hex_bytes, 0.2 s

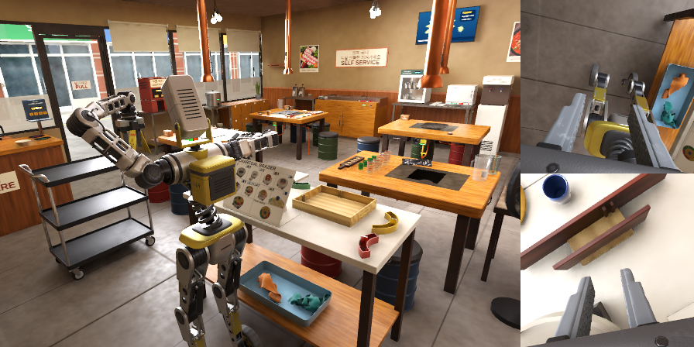R -81 634 1993, 38 90 22, 50 0 -86, 29. L -586 342 1430, 0 100 0, 67 0 74, 46. Base. Camera 798, -1 33 94, 100 3 0

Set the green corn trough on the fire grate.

A0697F92F86979D71EBD980080080080080080095D800800800
